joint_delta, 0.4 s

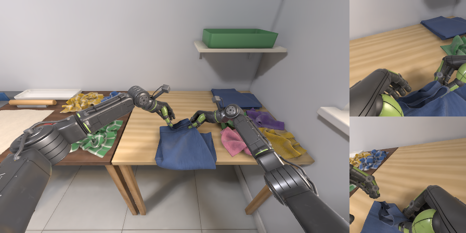R joints 53 20 -33 59 80 -63 20, 633 -76 849, -24 77 -60, 97 19 -15, 0, tips 16 35 126, 23 51 126, 2 49 127, -13 47 122, -27 49 110. L joints 80 24 -77 73 76 -55 55, 620 14 892, -17 -49 -85, -99 9 14, 50, tips 15 -14 124, 21 -79 125, 4 -79 125, -13 -80 121, -27 -82 110. Torso joints 336. Base. Head 0 38. Camera 110 0 1317, 79 0 -62, 0 -100 0

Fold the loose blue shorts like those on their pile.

R501500500500500500500500t503536483i496481491m503490494r500500500l500500500 L506551510558481502525499t500500500i500500500m500500500r500500500l500500500 B500500500
